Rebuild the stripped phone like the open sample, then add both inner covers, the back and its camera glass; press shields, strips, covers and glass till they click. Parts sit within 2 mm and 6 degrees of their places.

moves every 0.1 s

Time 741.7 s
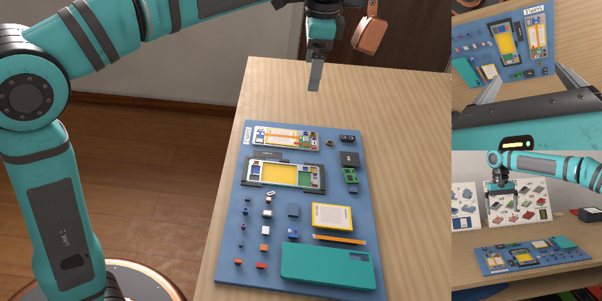C539 R545610446500600500512500599110

R499499499500500500460
R498502494500500500460
R497506487500500500460
R495513474500500500463
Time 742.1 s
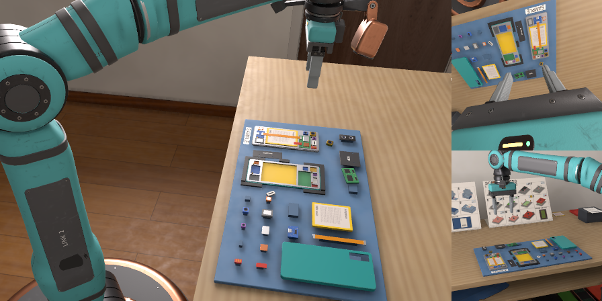C539 R544612444500600500512500599051

R493521462
R492528453500501500500
R491531449
R491532448
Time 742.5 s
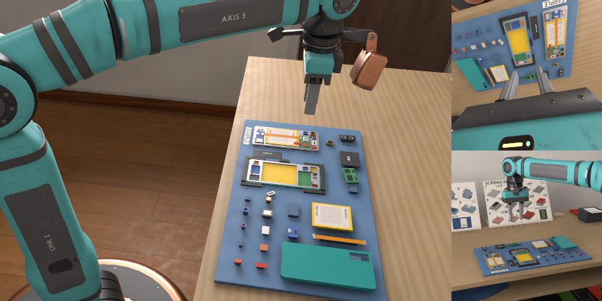C539 R542620431499600500512500599037

R491533448500501499500
R491534448
R491535448
R491536448
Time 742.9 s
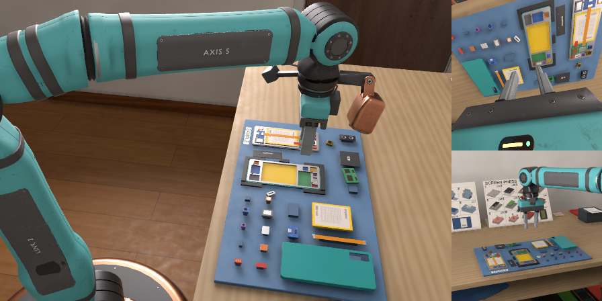C539 R539633412500600501513499599037

R492537448499501500500
R492539448
R491542448
R492543452
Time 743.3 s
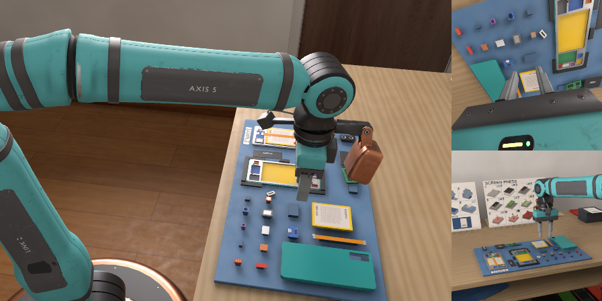C539 R537647394500600500514500599037

R493542459
R495533470
R496520481
R497509490
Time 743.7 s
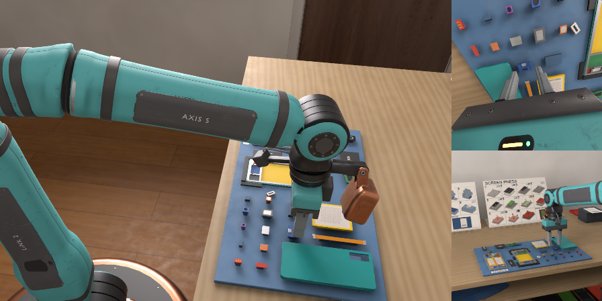C539 R535657385500600500514500599037

hold
R499500498500501500500
hold
hold
